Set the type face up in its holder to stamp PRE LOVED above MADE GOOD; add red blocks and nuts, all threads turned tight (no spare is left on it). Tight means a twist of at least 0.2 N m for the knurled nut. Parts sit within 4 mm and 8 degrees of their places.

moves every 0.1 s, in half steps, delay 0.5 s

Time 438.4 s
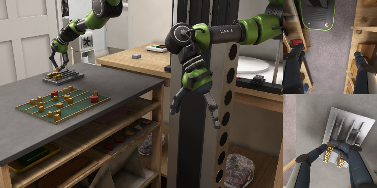C521 R387614657486598512596517477010t500485645i512510646m488514647e463528586 L539597462500600500573500432126t500575645i512426647m488426647e609526491

R500514500
R500518498
R500516498
R504512498
R506508498
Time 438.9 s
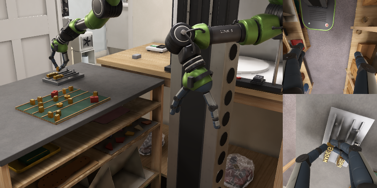C521 R387613657488599510596514477010t500485645i512510646m488514647e462527587 L539597462500600500573500432126t500575645i512426647m488426647e609526491

R506504496498500498500
R504504496496500494500
R498504500492500486500
R494506502485500480500
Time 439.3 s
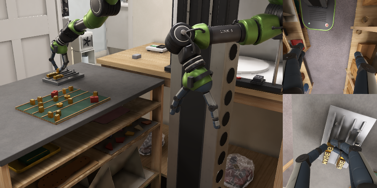C521 R387617657489599509596513477010t500485645i512510646m488514647e461526589 L539597462500600500573500432126t500575645i512426647m488426647e609526491

R490508502481500475500
R490508502481500475500
R492506500485500480500
R496502498492500486500
